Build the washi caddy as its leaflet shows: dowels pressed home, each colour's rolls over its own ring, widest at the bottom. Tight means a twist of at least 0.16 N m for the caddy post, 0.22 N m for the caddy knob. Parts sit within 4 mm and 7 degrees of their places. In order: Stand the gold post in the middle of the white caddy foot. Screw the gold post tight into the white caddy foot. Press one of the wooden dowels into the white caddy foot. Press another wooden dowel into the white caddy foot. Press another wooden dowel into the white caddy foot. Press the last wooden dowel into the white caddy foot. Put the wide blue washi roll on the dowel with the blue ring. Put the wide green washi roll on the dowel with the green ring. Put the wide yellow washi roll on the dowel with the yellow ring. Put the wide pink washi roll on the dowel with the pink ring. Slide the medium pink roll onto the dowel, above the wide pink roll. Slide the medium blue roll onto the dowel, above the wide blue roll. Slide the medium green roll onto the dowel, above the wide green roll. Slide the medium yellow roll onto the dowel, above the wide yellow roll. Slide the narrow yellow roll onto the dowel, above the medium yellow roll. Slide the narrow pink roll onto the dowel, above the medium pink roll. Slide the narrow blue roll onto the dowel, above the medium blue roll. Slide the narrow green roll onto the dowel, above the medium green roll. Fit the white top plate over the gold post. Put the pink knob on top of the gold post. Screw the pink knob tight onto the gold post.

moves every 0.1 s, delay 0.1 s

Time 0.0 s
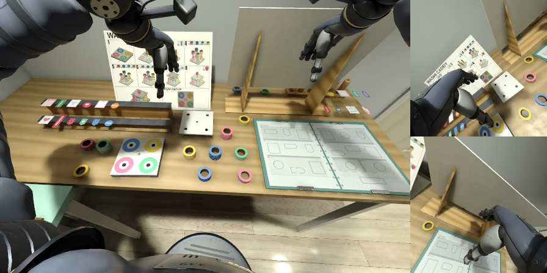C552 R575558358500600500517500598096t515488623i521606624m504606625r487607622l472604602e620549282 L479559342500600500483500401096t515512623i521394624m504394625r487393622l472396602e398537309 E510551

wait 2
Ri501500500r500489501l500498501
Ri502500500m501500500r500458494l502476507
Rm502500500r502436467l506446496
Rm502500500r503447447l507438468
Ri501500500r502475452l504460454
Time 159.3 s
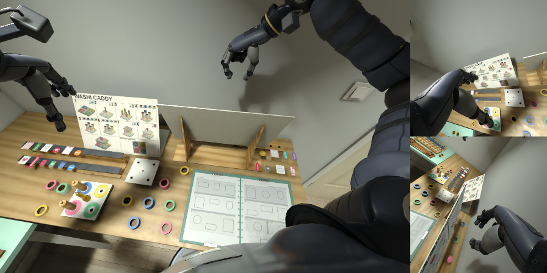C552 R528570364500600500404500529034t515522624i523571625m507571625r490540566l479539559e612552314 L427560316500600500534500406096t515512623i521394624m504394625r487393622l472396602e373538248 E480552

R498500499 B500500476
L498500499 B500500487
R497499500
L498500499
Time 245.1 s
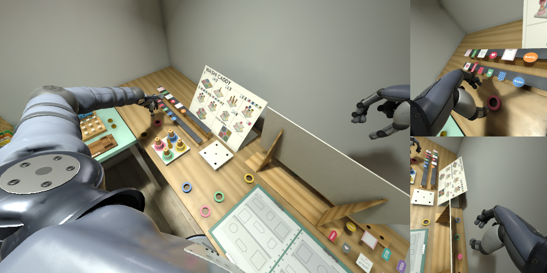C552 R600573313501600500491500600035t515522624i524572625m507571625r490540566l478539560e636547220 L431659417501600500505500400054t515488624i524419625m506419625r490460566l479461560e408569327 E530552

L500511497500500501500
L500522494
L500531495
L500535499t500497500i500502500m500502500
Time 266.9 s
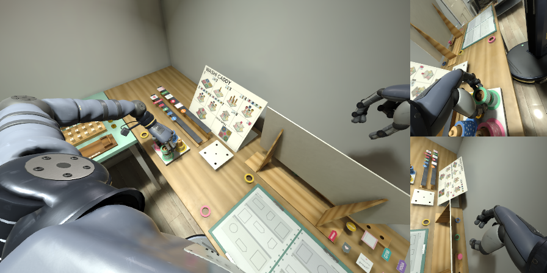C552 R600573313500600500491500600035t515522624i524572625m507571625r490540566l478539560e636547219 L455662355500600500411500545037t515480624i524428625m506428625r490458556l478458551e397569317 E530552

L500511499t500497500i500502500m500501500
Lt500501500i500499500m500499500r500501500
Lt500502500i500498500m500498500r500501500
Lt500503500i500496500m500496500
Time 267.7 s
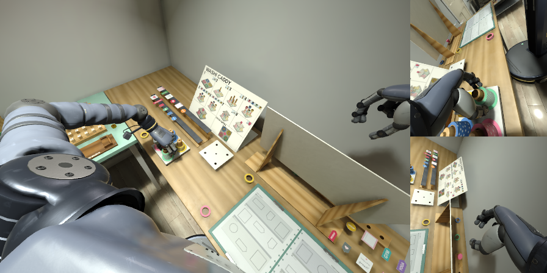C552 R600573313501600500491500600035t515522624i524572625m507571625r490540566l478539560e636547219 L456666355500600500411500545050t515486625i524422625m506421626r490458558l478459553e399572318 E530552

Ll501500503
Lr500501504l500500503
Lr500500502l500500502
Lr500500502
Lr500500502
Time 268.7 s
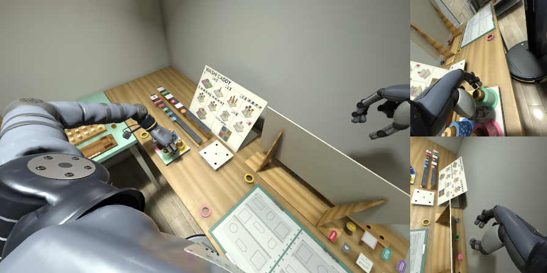C552 R600573313500600500491500600035t515522624i524572625m507571625r490540566l478539560e636547219 L456664355500600500411500545053t515487625i524420625m506419626r490460566l479460559e398571318 E530552

L520452491500481500500
L533454488500476500500
L544462486500475500500
L553473487499478499500
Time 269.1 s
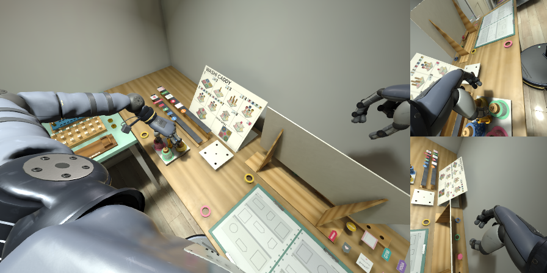C552 R600572313501600500491500600035t515522624i524572625m507571625r490540566l478539560e636547220 L464645352499600501403499522053t515487625i524420625m506419626r490460566l479460559e391560313 E530552

L558483488499482499500
L561492489500485499500
L561497489500486500500
L559503487499483500500e533526526
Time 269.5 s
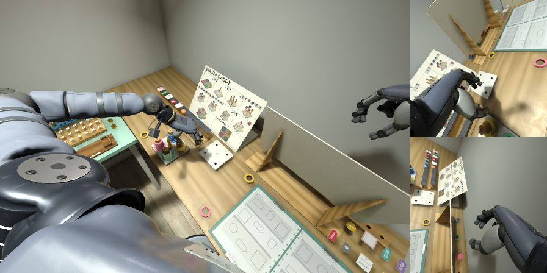C552 R600573313501600500491500600035t515522624i524572625m507571625r490540566l478539560e636547219 L492636346500600500400500492053t515487625i524420625m506419626r490460566l479460559e399567320 E530552

L558508486500480500500e538531524
L557513485501475500500e544544518
L557518484501470500500
L556521483500465500500
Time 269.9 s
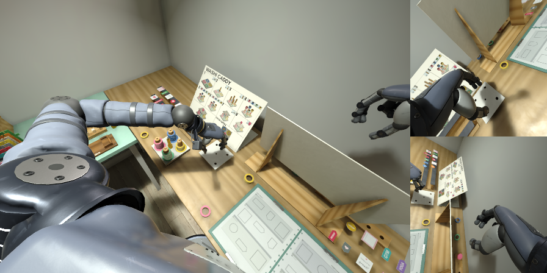C552 R600573313501600500491500600035t515522624i524572625m507571625r490540566l478539560e636547220 L515639341499600500406499466053t515487625i524420625m506419626r490460566l479460559e413579327 E530552

L554524482500460500500
L552528480501457500500
L549530479501457500500e581550475
L540528481501463501500e571536472
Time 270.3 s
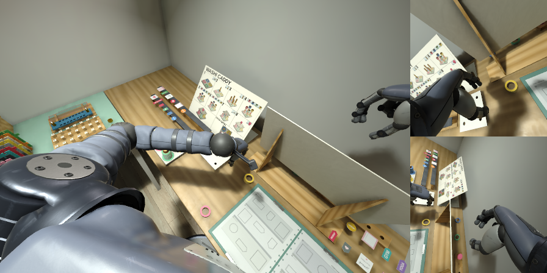C552 R600572313501600500491500600035t515522624i524572625m507571625r490540566l478539560e636547219 L539649333501600499440500420053t515487625i524420625m506419626r490460566l479460559e443604326 E530552

L530525485501470501500e557524472
L519521489500479501500
L510517493500487501500
L504510498501493500500
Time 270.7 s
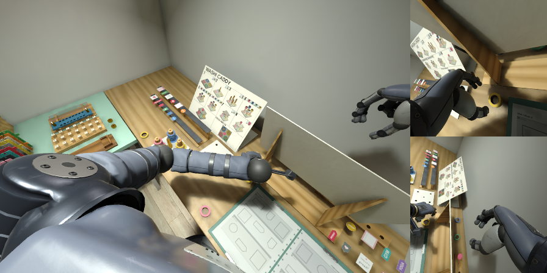C552 R600572313500600500491500600035t515522624i524572625m507571625r490540566l478539560e635547220 L553660326500600500484500401053t515487625i524420625m506419626r490460566l479460559e469617313 E530552

L501504499500498500500
hold
hold
L499511501
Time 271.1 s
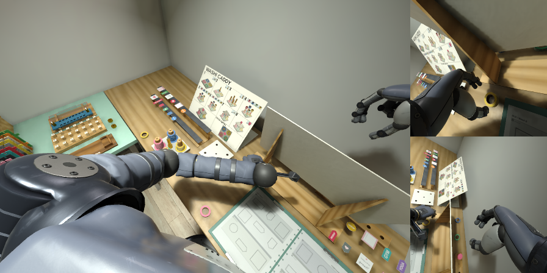C552 R600572313501600500491500600035t515522624i524572625m507571625r490540566l478539560e636547220 L554662326500600500487500401053t515487625i524420625m506419626r490460566l479460559e471617312 E530552

L499522501
L499527500
L500527500m500501500
L500525500t500495500i499503500m500503500r500500499e502503495
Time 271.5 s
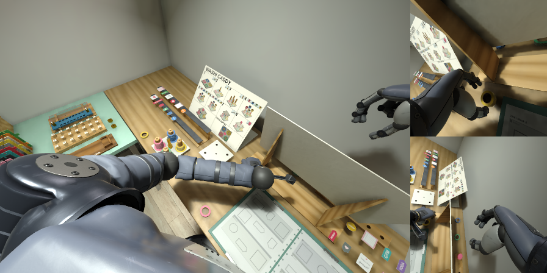C552 R600572313500600500491500600035t515522624i524572625m507571625r490540566l478539560e636547220 L554670326500600500487500401053t515487625i524420625m506419626r490460566l479460559e470619310 E530552

L500520500t500497500i500502500r500499500e502501497
L500511500t500495500i500503500r500500499
Lt500500499i501500500r500500501
Lt500501500i500499500
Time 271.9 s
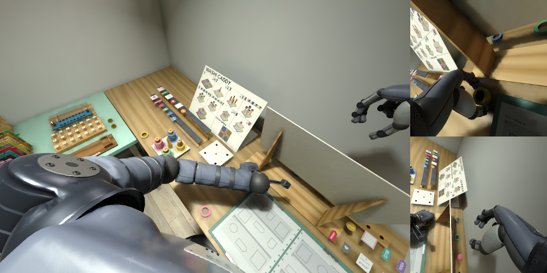C552 R600573313500600500491500600035t515522624i524572625m507571625r490540566l478539560e636547219 L554679326500600500487500401048t515484625i524422625m506421626r490459566l479460559e470620309 E530552

Li500499500
Lt500496500i500505500m500505500
Li500505500m500506500
Lt500495500i500505500
Lt500496500i500505500m500506500
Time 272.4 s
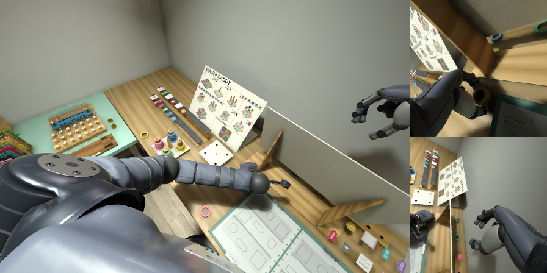C552 R600573313500600500491500600035t515522624i524572625m507571625r490540566l478539560e636547219 L554679326500600500487500401041t515481624i524426625m506426626r490460567l479460559e470620309 E530552

Lt500501500i500505500m500501500
Lt500499500i500501500m500501499r500500499
Lt500494499i499501499m500502498
Lt501488498i499503499m500505498r500500497l500500497
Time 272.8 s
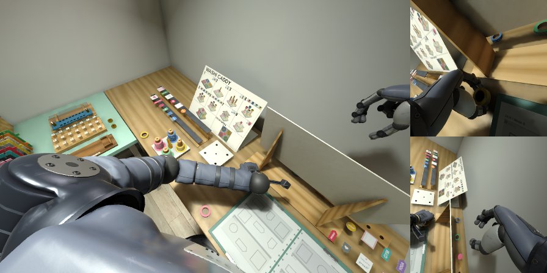C552 R600573313500600500491500600035t515522624i524572625m507571625r490540566l478539560e636547219 L554679326500600500487500401040t515483624i524428626m506427625r490460566l479460559e470620309 E530552

Lt501492499i499502499m500503499r500500497
Li500503500m500504500r500500497
L499499500t501493499m500504499r500500497l501500498
L499493500t500492499i500504499r500500497l501499498
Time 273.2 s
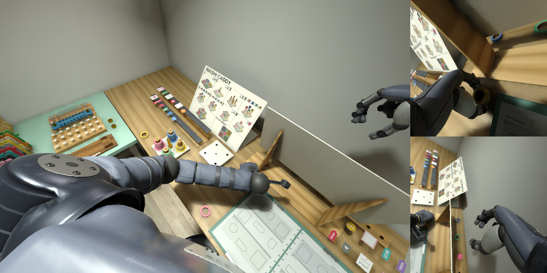C552 R600573313500600500491500600035t515522624i524572625m507571625r490540566l478539560e636547219 L554679326500600500487500401038t515480624i524427625m506427625r490460563l479460556e470620309 E530552

L497486501t500491499i499505499m500505499l501499498
L490482505r500500497l500500498
L480480510500501501500m500505499l500500498
L466479518t500490499r500499497l500500498e465491518
